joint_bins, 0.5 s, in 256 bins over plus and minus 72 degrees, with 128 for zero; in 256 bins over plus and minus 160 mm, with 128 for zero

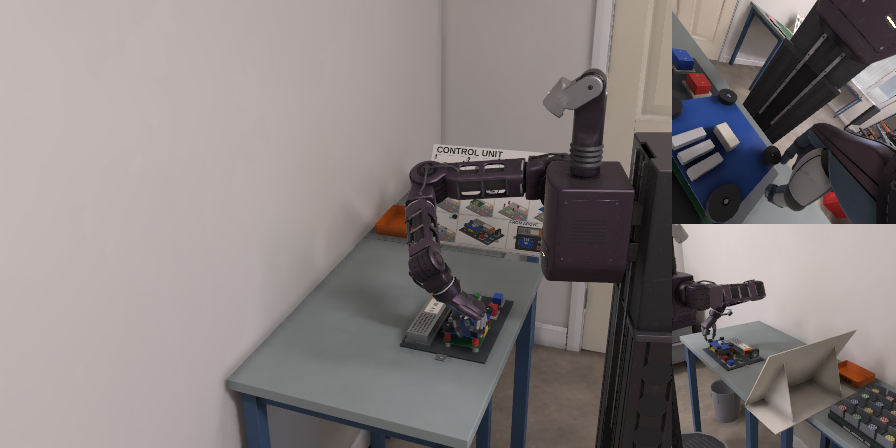R joints 88 8 -112 105 122 -68 -96, 276 53 64, 0 0 -100, -100 1 0, 17, tips 13 19 104, 12 61 105, 6 36 63, -8 34 55, -18 33 50. Torso joints 650. Base. Camera 288 1503 992, 17 -90 -41, -98 -17 -5

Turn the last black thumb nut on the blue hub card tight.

130 132 124 141 124 135 134 52 128 128 128 128 130 128 128 128 128 128 128 128 128 128 128 128 128 128 128
